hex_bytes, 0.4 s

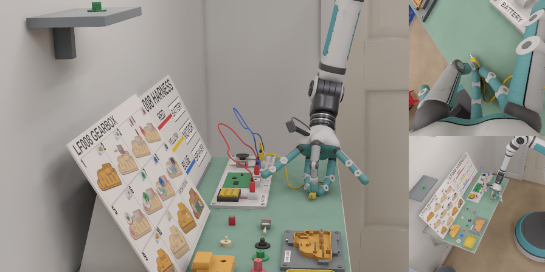R 234 502 1477, -20 78 -59, 25 63 74, 6, tips 0 -10 146, 111 -36 131, 8 9 147, -8 8 147, -113 -37 129. Camera 521, -1 24 97, 100 4 0

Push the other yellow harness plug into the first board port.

7FC7EC7E9800800800E828007B880380080080080D8547FC7F58537F5800800800
